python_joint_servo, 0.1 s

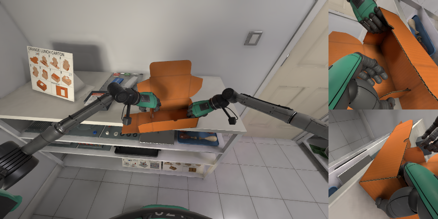R joints 68 45 -84 78 113 -49 -96, 541 -137 929, 38 9 -92, -24 97 0, 5, tips 15 40 124, 21 60 125, 4 60 124, -12 58 122, -27 61 109. L joints 41 43 -47 106 56 -57 -39, 521 103 998, 44 10 -89, -24 97 -1, 36, tips 15 -21 124, 21 -72 125, 4 -72 125, -13 -73 121, -28 -75 110. Torso joints 365. Base. Head 3 43. Camera 94 5 1426, 71 4 -70, 6 -100 0
right.servo_j([1.184, 0.780, -1.463, 1.357, 1.978, -0.855, -1.682])
right.gripper.move(0.005)
right.move_thumb(0.015, 0.040, 0.124)
right.move_index(0.021, 0.060, 0.125)
right.move_middle(0.004, 0.060, 0.124)
right.move_ring(-0.012, 0.058, 0.122)
right.move_little(-0.027, 0.061, 0.109)
left.servo_j([0.718, 0.745, -0.821, 1.850, 0.986, -0.992, -0.678])
left.gripper.move(0.036)
left.move_thumb(0.015, -0.021, 0.124)
left.move_index(0.021, -0.072, 0.125)
left.move_middle(0.004, -0.072, 0.125)
left.move_ring(-0.013, -0.073, 0.121)
left.move_little(-0.028, -0.075, 0.110)
torso.move(0.365)
base.move(0.000, 0.000, 0.000)
head.move(0.058, 0.752)

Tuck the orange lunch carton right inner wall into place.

right.gripper.move(0.000)
right.move_thumb(0.014, 0.052, 0.119)
right.move_index(0.021, 0.053, 0.122)
right.move_middle(0.005, 0.056, 0.122)
right.move_ring(-0.012, 0.055, 0.121)
right.move_little(-0.027, 0.060, 0.109)
left.servo_j([0.710, 0.717, -0.844, 1.733, 1.044, -0.913, -0.837])
left.move_little(-0.027, -0.075, 0.110)
